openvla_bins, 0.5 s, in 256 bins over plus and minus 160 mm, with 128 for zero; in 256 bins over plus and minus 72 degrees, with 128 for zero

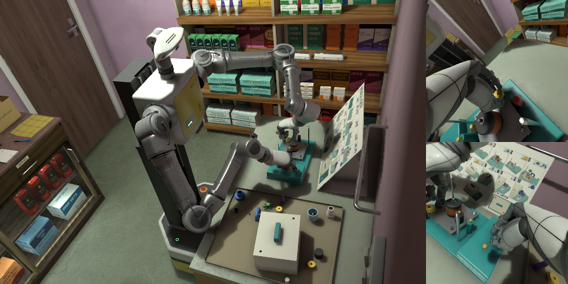R 310 108 1500, 31 52 80, 95 -8 -32, 5, tips 17 40 134, 26 61 136, 7 62 135, -11 44 71. L 358 -16 1648, 17 74 65, 79 29 -54, 21, tips 16 -32 134, 25 -70 135, 6 -69 135, -11 -44 65. Base. Camera 1168, -18 -74 -65

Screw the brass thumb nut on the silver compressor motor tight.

128 128 128 128 128 128 35 128 128 128 128 128 128 128 127 128 128 128 128 128 127 128 121 98 102 54 128 128 128 128 128 128 128 127 128 128 128 128 128 128 128
